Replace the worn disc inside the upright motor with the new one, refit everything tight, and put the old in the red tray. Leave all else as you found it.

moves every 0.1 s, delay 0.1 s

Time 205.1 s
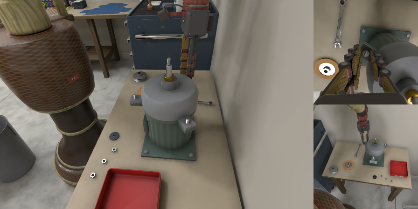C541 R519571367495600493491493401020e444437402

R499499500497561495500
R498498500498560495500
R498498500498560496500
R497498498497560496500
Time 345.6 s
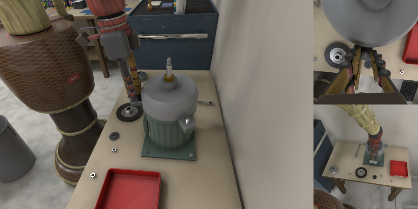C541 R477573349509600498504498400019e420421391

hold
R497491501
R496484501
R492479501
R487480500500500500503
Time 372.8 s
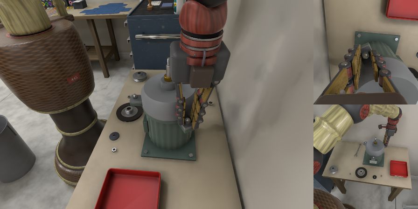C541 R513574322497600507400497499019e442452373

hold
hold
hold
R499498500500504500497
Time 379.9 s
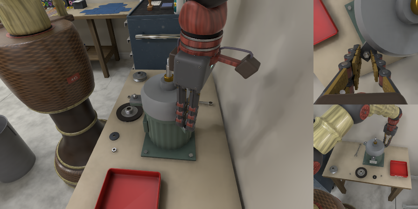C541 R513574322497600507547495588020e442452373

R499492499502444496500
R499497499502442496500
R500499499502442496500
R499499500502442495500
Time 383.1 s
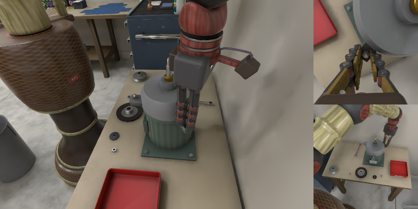C541 R513574322497600508549494587020e442453373

R499494501500474498500
R499491500501454496500
R499492499501444496500
R499497498502443496500
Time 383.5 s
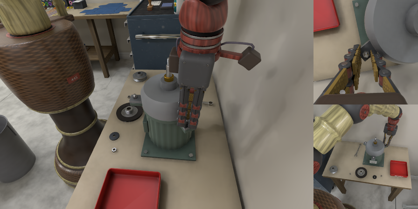C541 R513572322497600508517493598020e441452374

R500499499502442496500
R499499500502442495500
R498498502502442495500
R497498502502442496500
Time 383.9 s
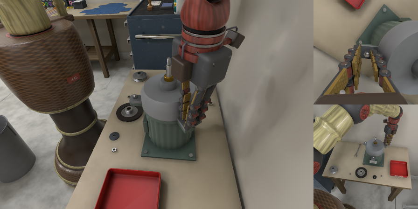C541 R513572321497600508438492578020e442452373

R498502502501442496500
R499506501501448496490
R499505501501468497500
R498501501501488499500
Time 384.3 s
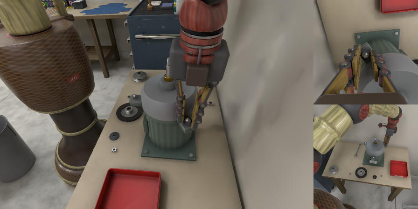C541 R513573322497600507401496509020e442452374

R498499501
hold
hold
R499498500500500500496
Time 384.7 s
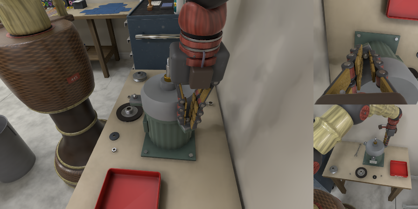C541 R512574322497600508400497499012e442453373

hold
R499498500500505501500
R499498500501526503500
R499498500502546505500
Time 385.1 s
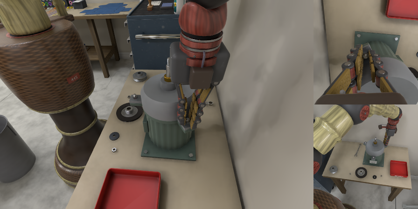C541 R512574322496600508400496501012e442453373

R499498499501556507500
R499498499500558508500
R499499499499558508500
R499499499498558508500
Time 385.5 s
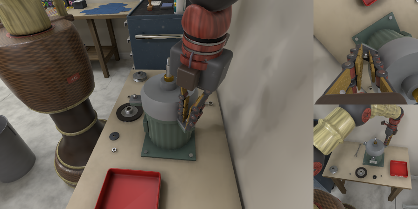C541 R513574322495599513427488567012e442455372

R499499499497558508500
R499499499496557507500
R498499499494557505500
R498499500492553503500
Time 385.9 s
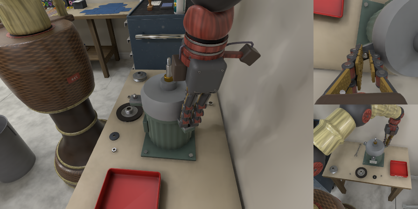C541 R513574322495599513501487599012e443456371

R498499499494533502500
R498499499
hold
R498499499500500500500
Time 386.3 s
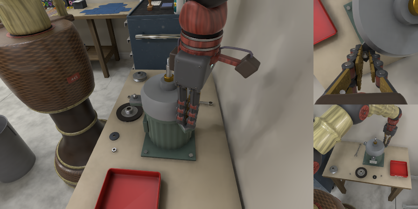C541 R513574322497600508549495587012e442453373

R498498500
hold
hold
hold
R498498500500500500500
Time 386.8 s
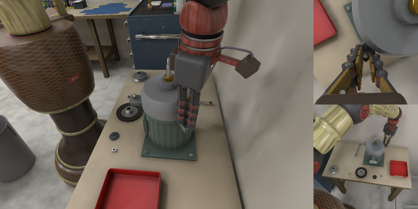C541 R513574322497600508549495587012e442453373

hold
hold
hold
R498498500500500500510
R498498500500500500508
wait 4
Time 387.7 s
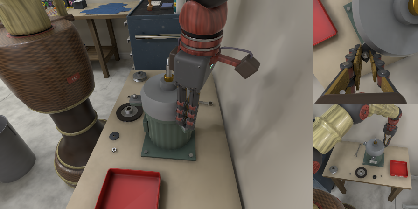C541 R513574322497600508549495587020e442452373

R500498501500499500500
R499496500500483499500
R499493499501461497500
R499493498501447495500
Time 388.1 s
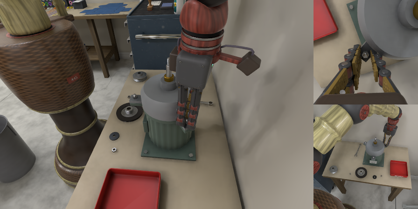C541 R513573322496600508534494594020e442452374

R499495498502443495500
R499498498502442496500
R499499499502442496500
R499499501502442496500
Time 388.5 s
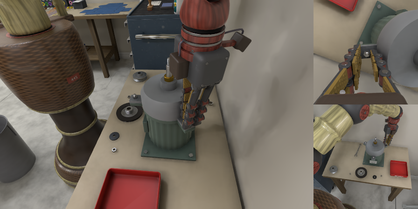C541 R513572321497600508454491589020e442452373

R498498502502442495500
R498500503501442495500
R498504502501443495490
R498505501501459497500
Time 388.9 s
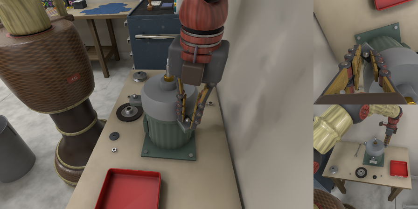C541 R513572322497600507403495525020e441452374

R498502500501481499500
hold
hold
hold
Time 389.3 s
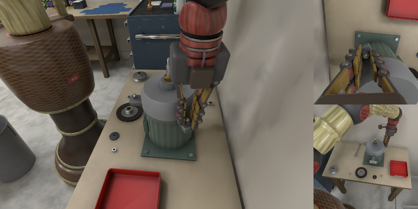C541 R513574322497600508400497499014e442453373

R499499501500500500496
hold
R499499501500501500496
R499498500501517502500
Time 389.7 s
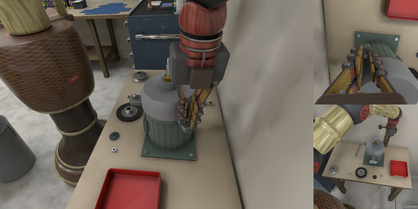C541 R513574322497600508400497499012e442453373

R499498500502539505500
R499498500501553507500
R499499500500557508500
R499499499499558508500
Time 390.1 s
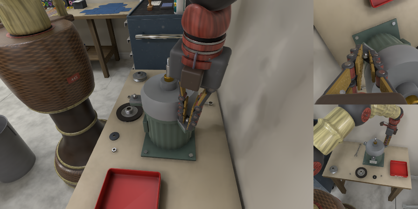C541 R513574322495599512415490552012e442455372

R499499499498558507500
R499499499498558507500
R499499499497558507500
R499499499495558506500
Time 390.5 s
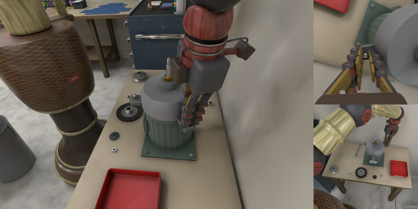C541 R513574322495599514482486597012e443456371

R498499500492558505510
R498499500493542502508
R498499499496519501500
hold
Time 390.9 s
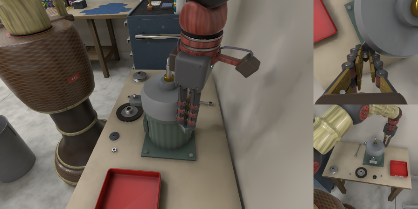C541 R513574322497600508548494587013e442453373

hold
hold
hold
R499496501501483498500
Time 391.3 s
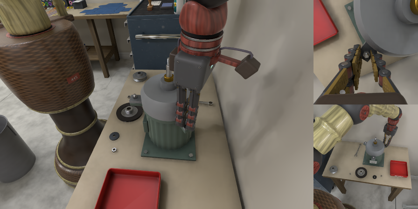C541 R513574322496600507549495587020e442453373

R499493500502461497500
R499492499502446496500
R499495498501442496500
R499497499501442495500
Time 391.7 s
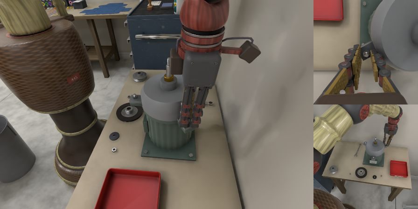C541 R513572321496600508494492600020e442452373

R499498500502442495500
R498498501502442496500
R498499502502442496500
R499501502502443496500
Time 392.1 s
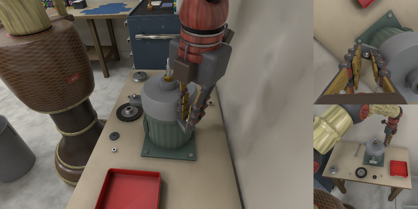C541 R513572321497600508422493562020e441452374

R498505501502443496490
R498505501501459497500
R499501500500481498500
R499499501
